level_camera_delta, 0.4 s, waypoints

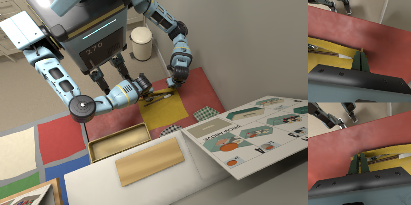R -36 907 364, -4 99 11, 93 0 36, 8. L 160 906 431, -4 100 9, 94 1 35, 2. Base. Camera 964, 4 94 33, 100 -4 0

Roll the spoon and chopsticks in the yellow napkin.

R507499478513500505499 L511500478512500505498 B500500500
